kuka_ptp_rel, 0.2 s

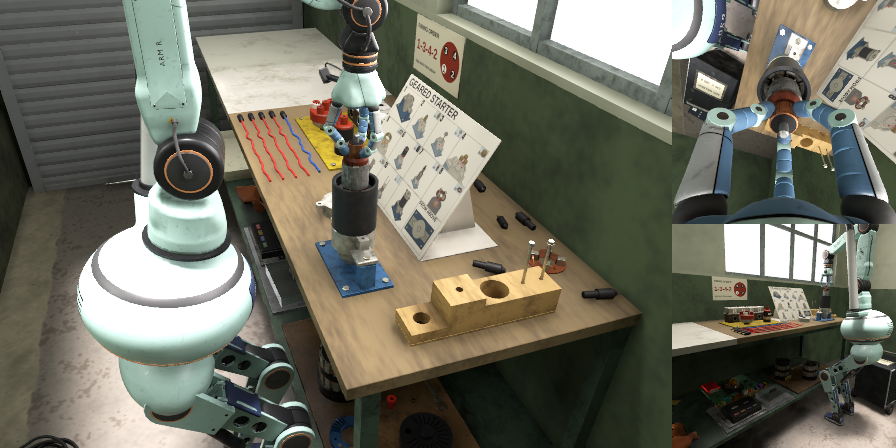R joints 10 -19 127 2 63 -4, 261 -46 1056, -1 0 -100, 99 -11 -1, 24, tips 0 -21 146, 17 10 146, -17 10 146. Torso joints 216. Base. Camera -81 -934 1509, 27 79 -55, 95 -32 0

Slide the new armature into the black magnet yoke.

PTP_REL {A1 -0.09, A2 1.15, A3 1.83, A4 0.03, A5 -2.97, A6 -0.01}
GRIP(9.6)
